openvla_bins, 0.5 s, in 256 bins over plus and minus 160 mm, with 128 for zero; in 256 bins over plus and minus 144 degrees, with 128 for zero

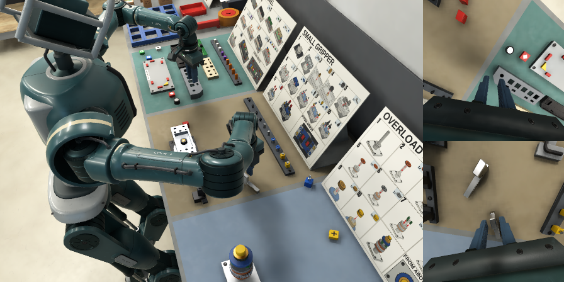R 104 102 1183, 7 72 69, 77 -48 42, 26. L -71 -239 1453, 7 71 70, -58 -54 61, 20. Base. Camera 938, -7 -72 -69

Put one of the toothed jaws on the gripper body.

129 132 132 128 128 128 0 128 128 128 128 128 128 47 128 128 128
